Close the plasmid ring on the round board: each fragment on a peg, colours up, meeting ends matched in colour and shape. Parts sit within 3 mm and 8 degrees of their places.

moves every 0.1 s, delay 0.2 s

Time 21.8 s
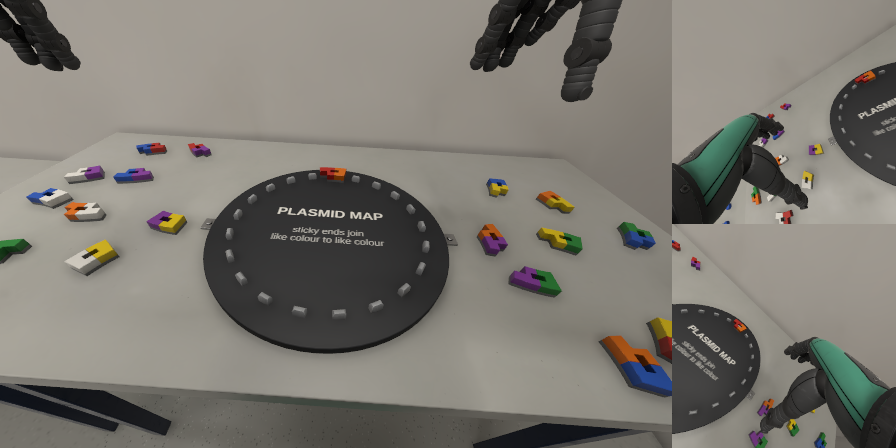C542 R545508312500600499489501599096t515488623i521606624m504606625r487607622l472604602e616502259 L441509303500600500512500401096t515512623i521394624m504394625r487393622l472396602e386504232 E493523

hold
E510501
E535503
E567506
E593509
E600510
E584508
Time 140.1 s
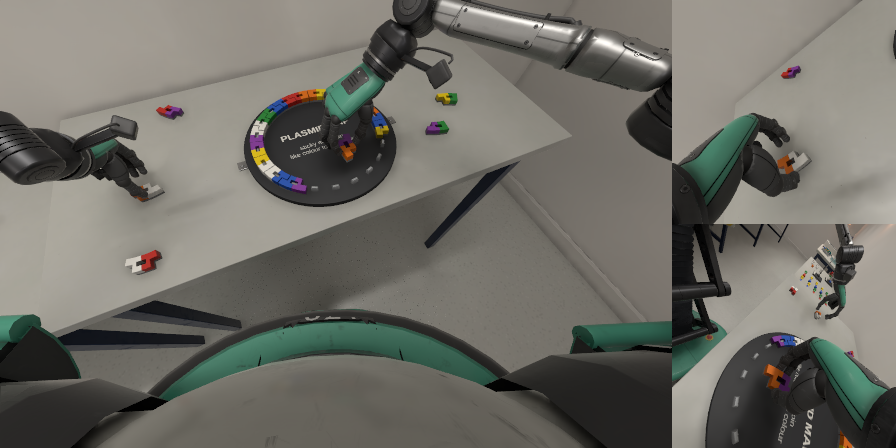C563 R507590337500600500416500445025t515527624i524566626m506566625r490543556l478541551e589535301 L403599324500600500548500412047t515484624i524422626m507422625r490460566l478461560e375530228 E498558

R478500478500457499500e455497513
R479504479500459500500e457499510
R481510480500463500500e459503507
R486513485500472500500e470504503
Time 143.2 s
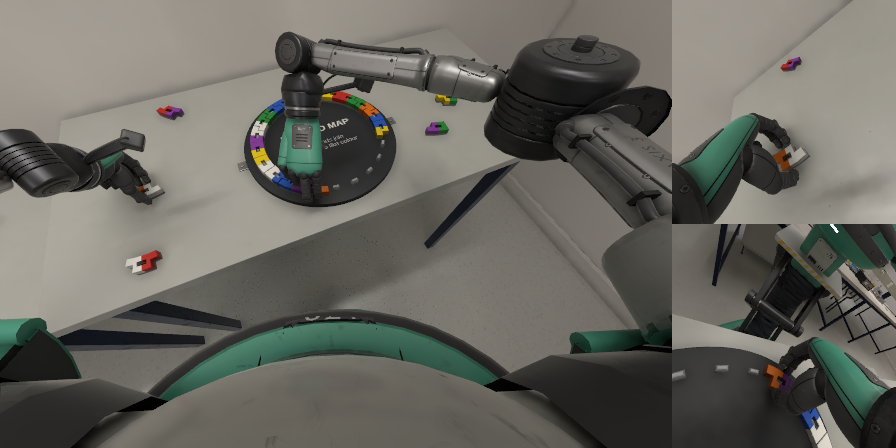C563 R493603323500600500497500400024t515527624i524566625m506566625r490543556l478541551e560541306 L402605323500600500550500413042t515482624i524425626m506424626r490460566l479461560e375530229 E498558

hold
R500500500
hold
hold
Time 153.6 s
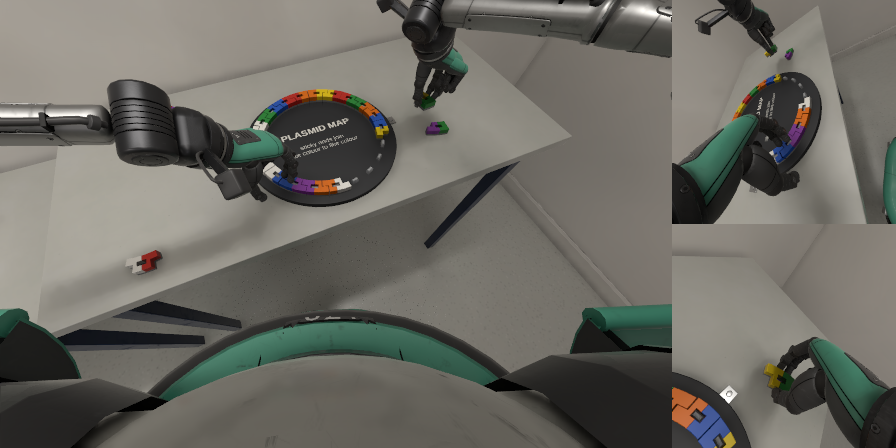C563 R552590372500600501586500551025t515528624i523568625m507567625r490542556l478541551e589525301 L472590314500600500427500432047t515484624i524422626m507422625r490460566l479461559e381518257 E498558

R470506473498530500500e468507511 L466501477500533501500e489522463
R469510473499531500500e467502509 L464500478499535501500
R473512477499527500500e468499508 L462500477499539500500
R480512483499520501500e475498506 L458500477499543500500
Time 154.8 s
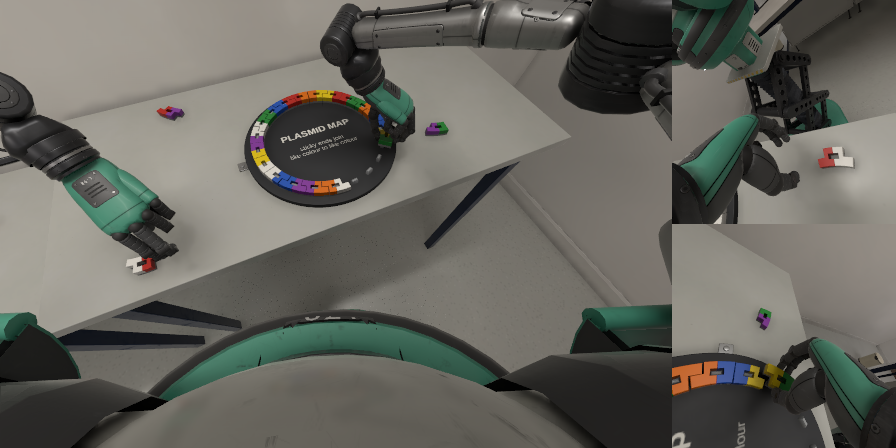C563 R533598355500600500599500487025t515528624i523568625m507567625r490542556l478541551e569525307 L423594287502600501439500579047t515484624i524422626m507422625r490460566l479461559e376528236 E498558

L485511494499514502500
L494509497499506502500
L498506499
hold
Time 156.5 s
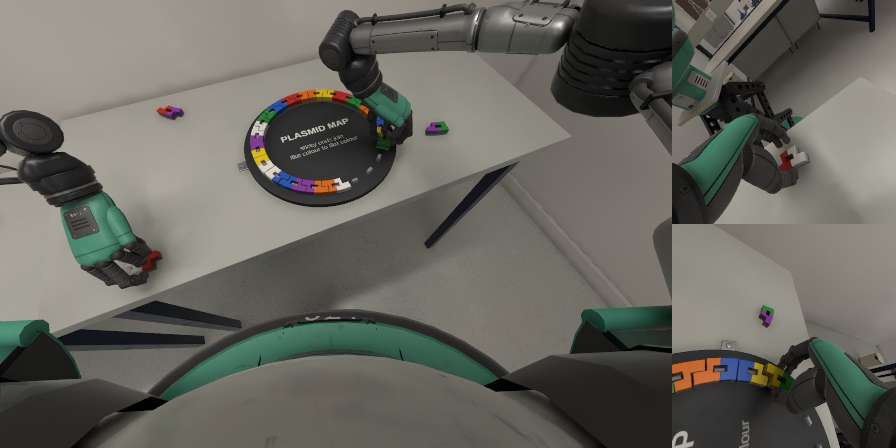C563 R532601355500600500599500487025t515528624i523568625m507567625r490542556l478541551e568526307 L414603282500600500463500593041t515480624i524425626m506424625r490460566l479461560e376528236 E498558

R500505500 L500504500
R500505500 L501504500
R500505500 L501504500
R500505500
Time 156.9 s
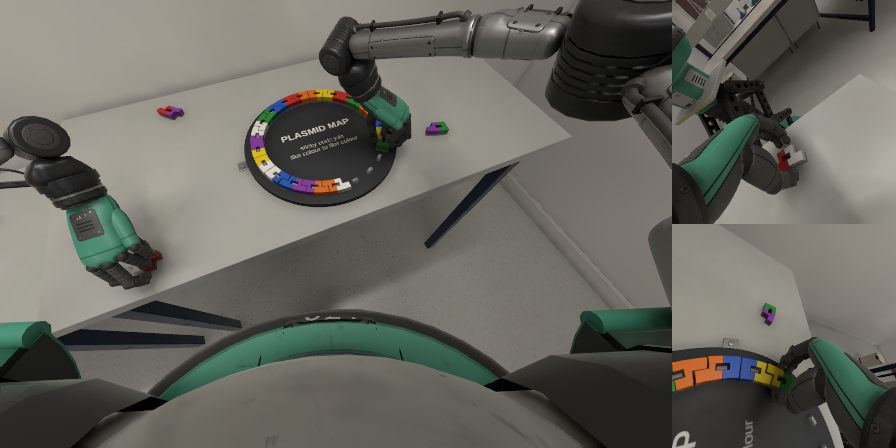C563 R532603356500600500599500487025t515528624i523567625m507567625r490542556l478541551e567528307 L414605282500600500463500593042t515481624i524425626m506424625r490460566l479461560e376529237 E498558

hold
R500504500
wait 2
R500500500
Rt503521493i499491498m499490497r500501499l500501499
hold
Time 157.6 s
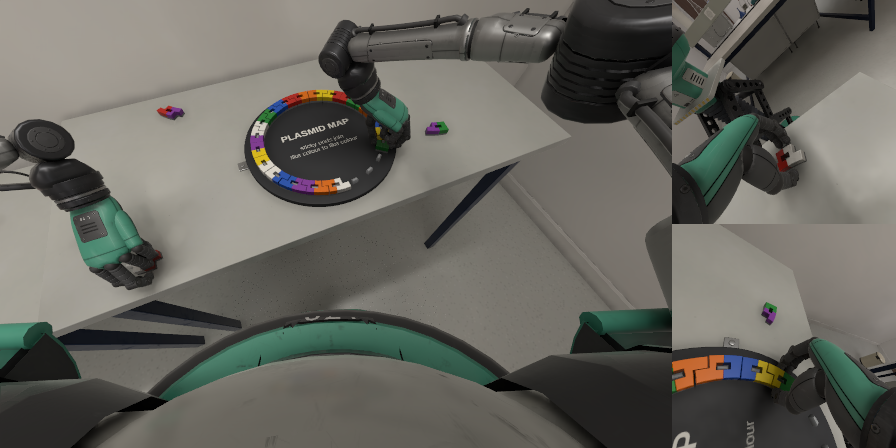C563 R532604356500600500599500487025t515528624i523567625m507567624r490542556l478541551e567528308 L414606283500600500463500593042t515481624i524425626m506424625r490460566l479461560e376529238 E498558

hold
hold
hold
Rt502515496i500493498m499493498 Lt500497500i500504500m500503500
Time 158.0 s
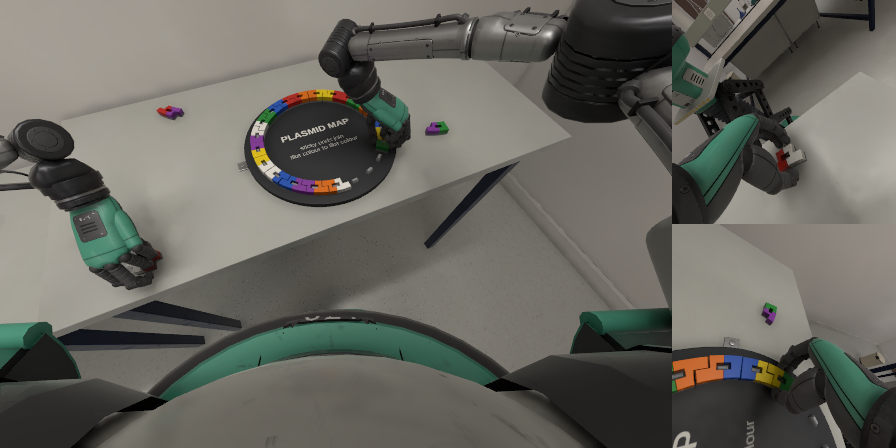C563 R532604356500600500599500487025t515528624i524568625m506567625r490543556l478542551e567528308 L414606282500600500463500593042t515481624i524425626m506424625r490460566l479461560e376529238 E498558

R501500499t500504499i500498499m500498499 Lt500491500i500509500m500509500
Rt500499500i500501500m500501500 Lt500488500i500513500m500512500
Rt500499500i499502500m500502500 Lt500489500i500509500m500512500
R500500500t500499500i500503500m500502500 Lt500500499i500502500m500501500
Rt500499500i500503500m500503500 Lt501491497i499504498m500502498r500500499l500500499
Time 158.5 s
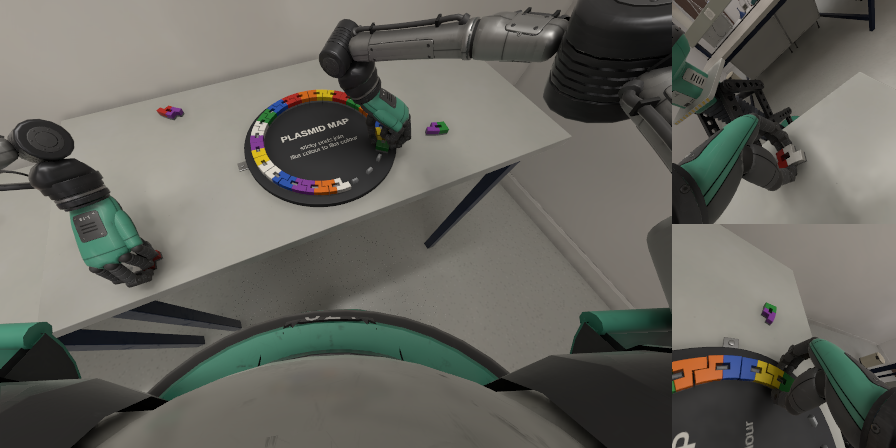C563 R532604356500600500599500487028t515525624i524569625m506569625r490543556l478542551e567528307 L414606282500600500463500593027t515475625i524434626m506433626r490460566l479461560e376529237 E498558

Rt500494500i500505500m500505500r500499502l500499501 Lt502482494i498508497m500505496r500500497l500500497
Rt500493500r500499504l500498504 Lt503475493i498511496m499509496l501500497
Rt500495500l501497504 Lt502478493i498512496r500500497
Rr500499506l501498505 Lm499510497r500500497l501499497
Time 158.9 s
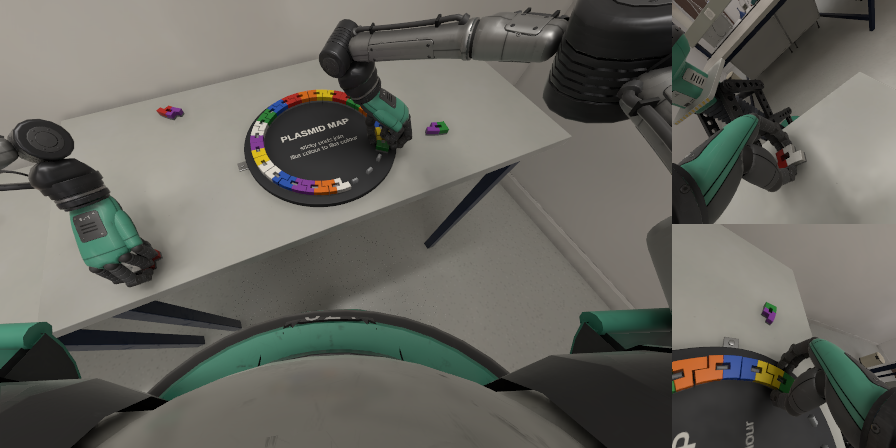C563 R532604356500600500599500487037t515521624i524573625m506573625r490542557l478541552e567528307 L414606282500600500463500593025t515473624i524434626m506433625r490460564l479461558e376529237 E498558

hold
Rr500500504 Lr500500497
Rr500500502l500500502 Lr500500497l500500498
Rr500500502
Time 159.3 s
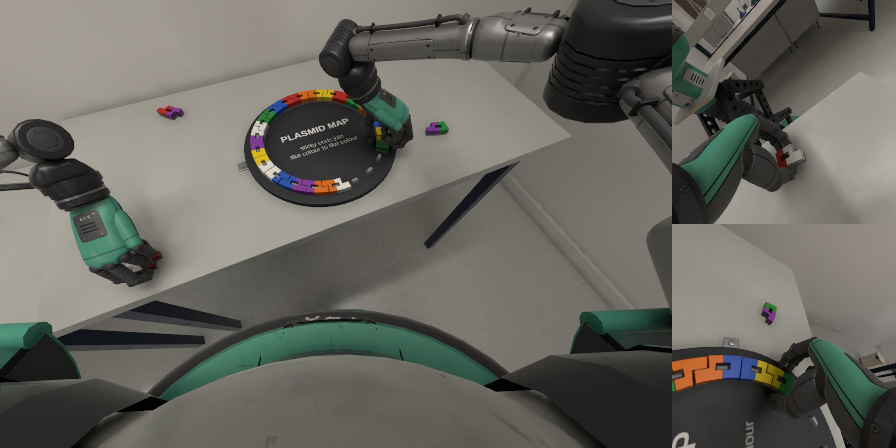C563 R532604356500600500599500487040t515519624i523574625m506574625r490541563l478539557e567528307 L414606282500600500463500593025t515473624i523434625m506434625r490460561l479460555e376529237 E498558

R500498500t500497500i500503500m500504500 L500498500r500499497l500500498
R500488500r500500502l501500502 L500488500
R501477500500498500500r500499501 L502477501
R506472501500492500500r500499501 L511472505r499499499l500499499
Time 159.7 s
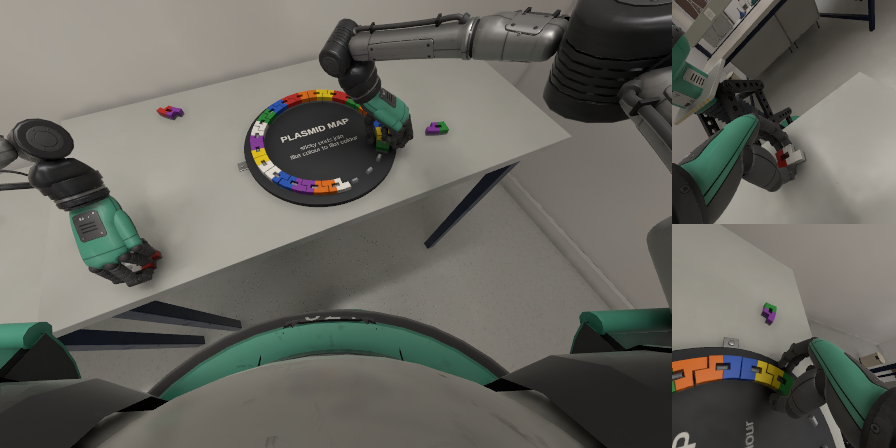C563 R532602356500600500599500487045t515517624i523576625m506577625r490541565l478539558e567527307 L414604282500600500463500593025t515473624i523434625m506434625r491459558l479460553e376528237 E498558

R512475504500484500500 L523474510500499500500
R521481508500472500500 L541476518500498501500
R528487512500462500500e541479487 L555479525500497501500r500499499l500499499
R532493513500457500500e547481482 L563487529499497500500
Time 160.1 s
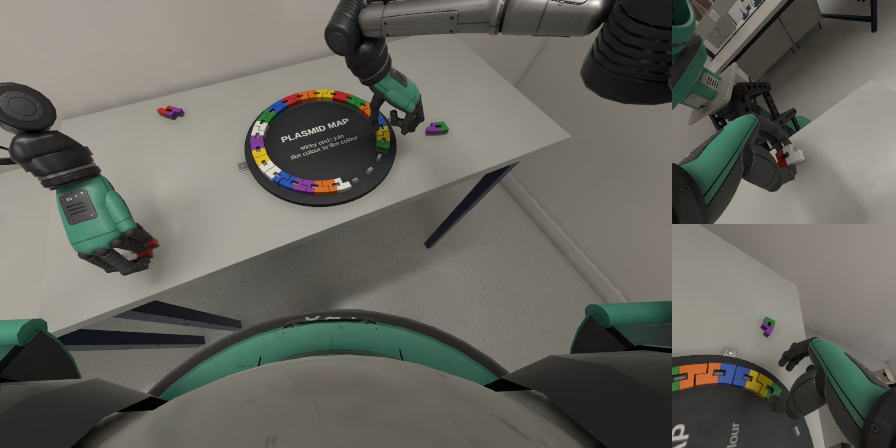C563 R537592358500600500600500509047t515516624i524577625m506578625r490540566l479539560e576520306 L423593287500600501462499592025t515473624i523434625m506434625r490458557l478459552e377526243 E498558

R533497513501455500500e549486477 L564495530500497499500e524486561
R533501512501455500500e552493472 L564499529500497499500e530490559
R532502512501455500500e549498470 L564499529501497500500e536491556
R532507512500455500500e545504468 L565500529501497499500e541496553
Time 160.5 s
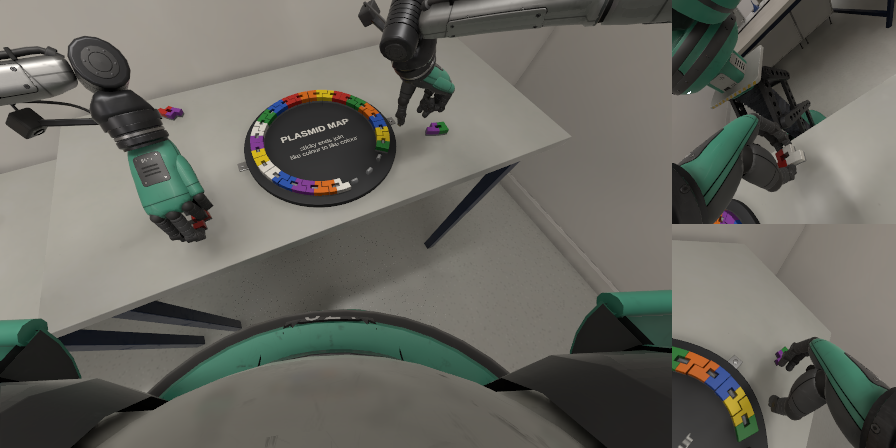C563 R550591363500600500575500566047t515516624i524577625m506578625r490540566l479539560e596515297 L449590298499600500458500591025t515473624i523434625m506434625r490458556l478458551e386521267 E498558

R532510513501455500500e540508468 L564500530501497499500e545497548
R531513513501457500500e533510470 L564501530500497499500e547503543
R529513512501461500500e524509476 L564500531501497499500e553504540
R522513509501470500500 L564501530501497499500e555505534
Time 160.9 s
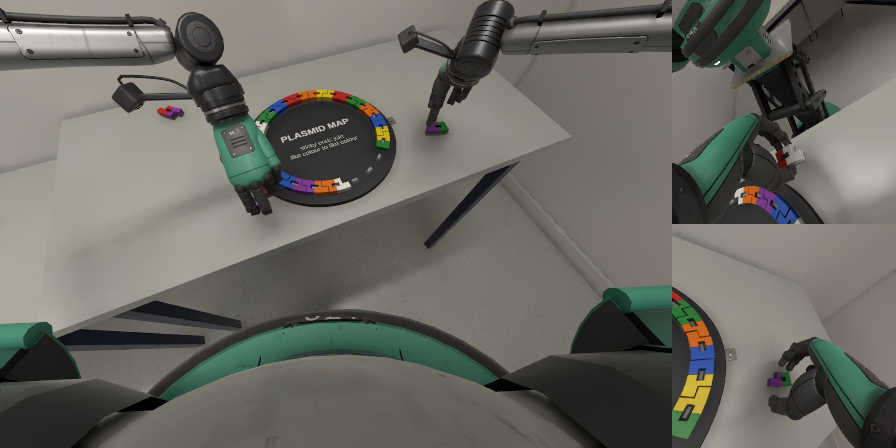C563 R562595368500600499521501598047t515516624i524577625m506578625r490540566l479539560e612517284 L475590310499600499455500589025t515473624i523434625m506434625r490458556l478458551e404520287 E498558

R515512506501481500500e508510492 L564501530501497499500e557505528
R507511503501491500500e504511497 L561505528501497500500e559509523
R503509501500497500500e502510499 L556508527501497500500e557512517
L543511521e545511509
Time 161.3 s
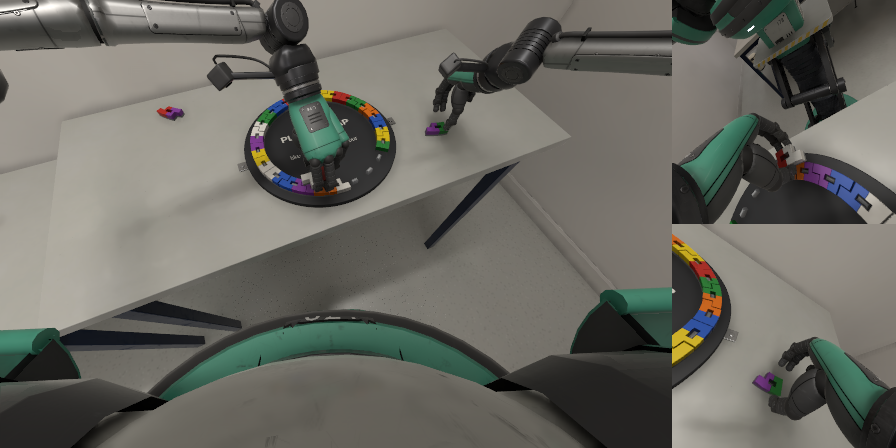C563 R569600370500600500490500599047t515516624i524577625m506578625r490540566l479539560e616521280 L501591322500600499451501587025t515473624i523434625m506434625r490458556l478458551e427522300 E498558

L527512513
L512512507
L503510503
L499507501
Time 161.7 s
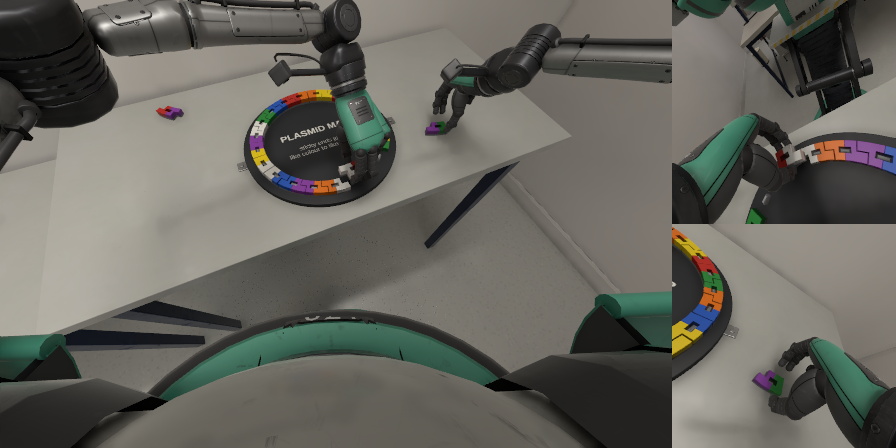C563 R569601370500600500489500599047t515516624i524577625m506578625r490540566l479539560e616522280 L514595328500600499450501587025t515473624i523434625m506434625r490458556l478458551e442527302 E498558

L500504500t501479494m500510496r500499500
L500502500501500500500
L500501500
hold
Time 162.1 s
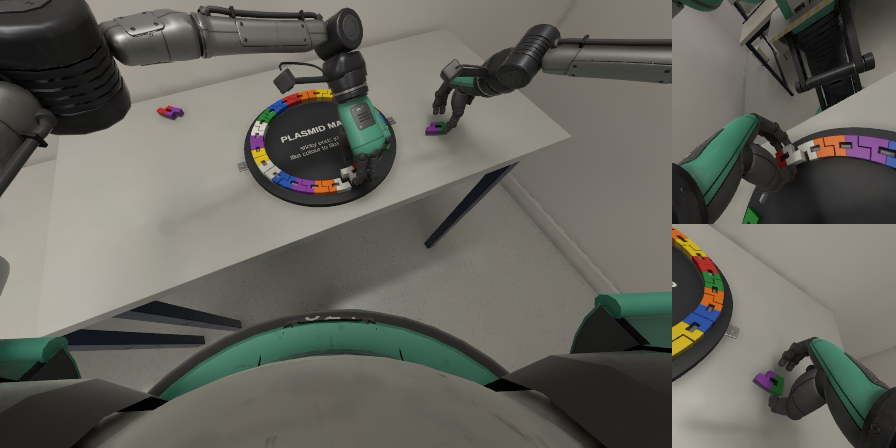C563 R569601370500600500489500599047t515516624i524577625m506578625r490540566l479539560e616522280 L515597328500600500450500586025t514473624i523434625m506434625r490457556l478458551e442528302 E498558

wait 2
R499501500 L500500499500499500500
R499503501500499500500 L499501499500497500500
R499505501 L499503499
R500506500 L499504499
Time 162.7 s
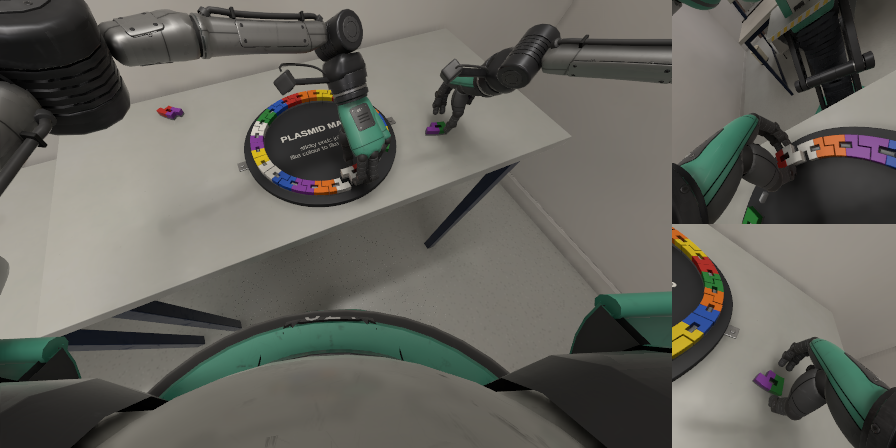C563 R569601371500600500489500599047t515516624i524577625m506578625r490540566l479539560e616522281 L515598328500600500449500586025t514474624i523434625m506434625r490457556l478458551e442528302 E498558

R500506499t500502500 L500505499
R500506500t501507499i500498500m500497499r500500499l500500499 L500505500
R500505500t500502500i500499500m500498500r500501500l500501500 L500505500
R500505500t500504500i500498500m500498500r500500499 L500504500
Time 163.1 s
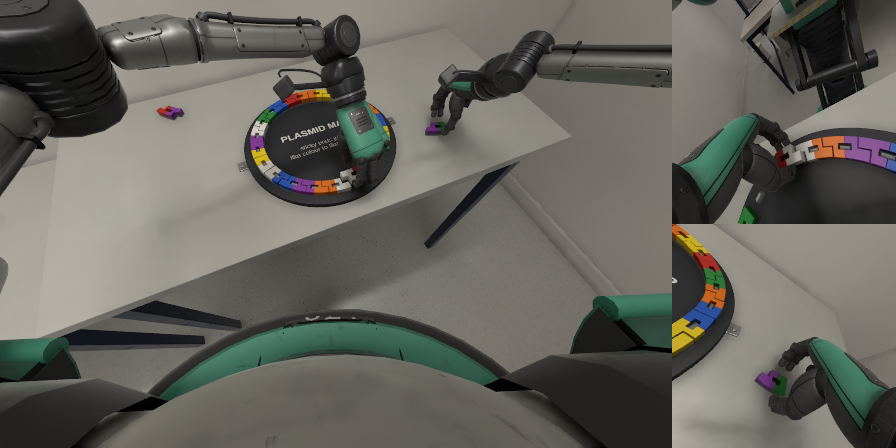C563 R569604371500600500488500599046t515517624i524577625m506578625r490540566l479539560e615523281 L514599328500600500447500585025t514474624i523434625m506434625r490457556l478458551e441529302 E498558

R500505500t500509499i500495500m500496500r500500498l500501498 L500504499
R500506500t500501500i500500501m500500501r500499500l500499500 L499504499
R500504500t500496500r500500501l500499500 L499505499
L499505500
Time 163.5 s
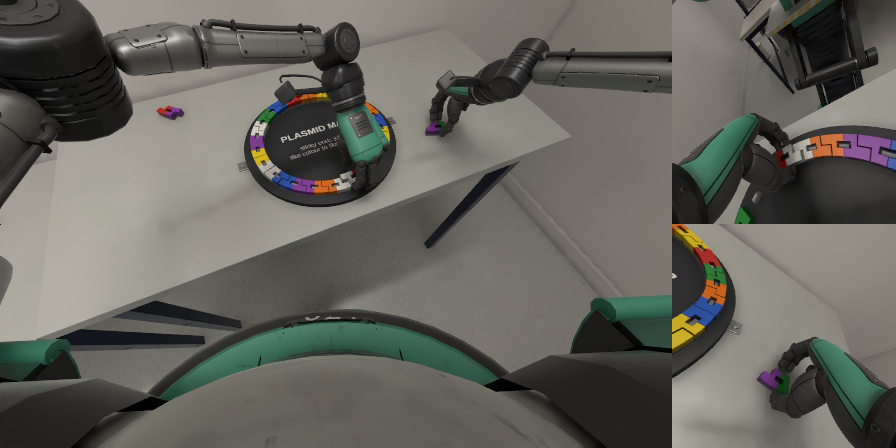C563 R569606371500600500489500599035t515524624i523574625m506574625r490540565l479540559e615524282 L514601328500600500447500585025t514474624i523434625m506434625r490457556l478458551e442530302 E498558

L499506500
R499499499 L499505500
L499504500
hold
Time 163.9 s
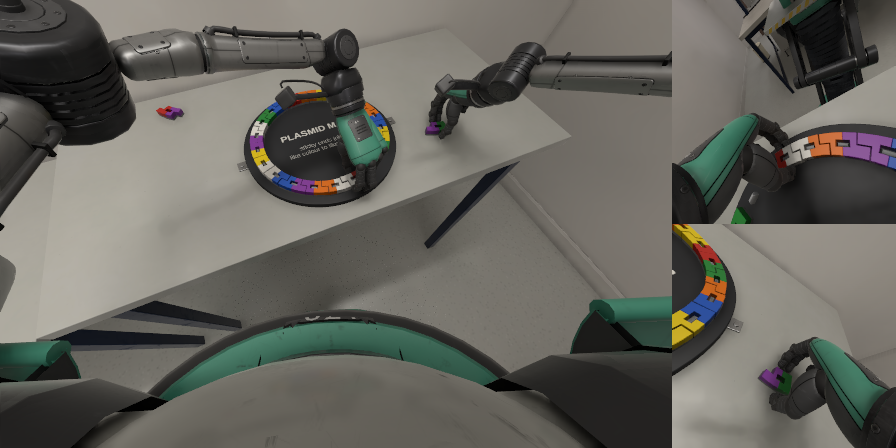C563 R569607371500600500488500599042t515518624i523576626m506576626r490540566l478539559e615524282 L514603328500600500447500585025t513474624i523435625m506434624r490457556l478458551e442531302 E498558

L499504500500500500500t503478493i499511497
hold
L500500500
L499500500
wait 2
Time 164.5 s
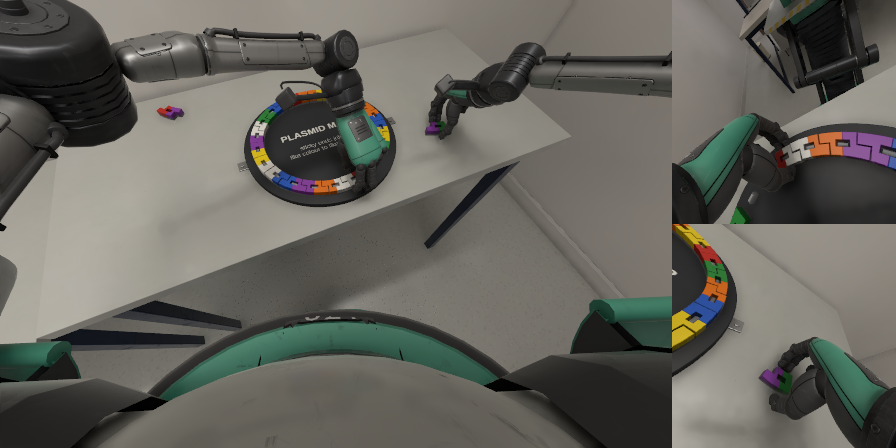C563 R569607371500600500488500599043t515518624i523576626m506576626r490540566l478539559e615524282 L514603328500600500447500585025t514473624i524434625m506434625r490457556l478458551e442531302 E498558

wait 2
Ri500498500m500499500 Lt504479494m500509497
Rt500506501i500493500m500493500 L499500499t502490498i499505499m500505499
Rt500511501m500489500 Lt500501500i500499500m499500500
R499500500i500493499m500494499 Lm500499500
Rt500505500i500494500m500494500 Lt500501500i500498500m500498500
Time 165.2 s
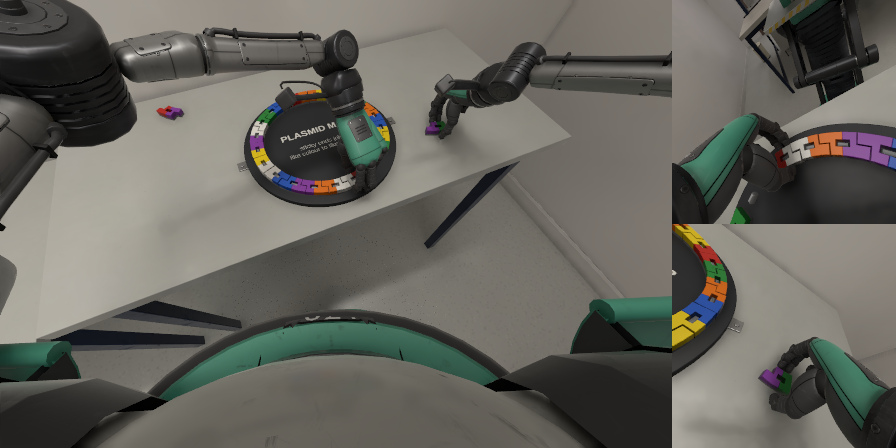C563 R569607371500600500488500599033t515522625i524570626m506570626r490540566l478539559e615524282 L514603328500600500447500585026t514475624i524434625m506433625r490457556l478458551e441531302 E498558

Rt500505498i500496499m500496498 Lt500501500i500498500m500498500
Rt501513496i499493498m500492497r500500498l501501498 Lt500502500i500497500m500497500
Rt502522493i499491497m500490496r500500497 Li500497500
Rl501501497 Lt501501500i500498500m500501500
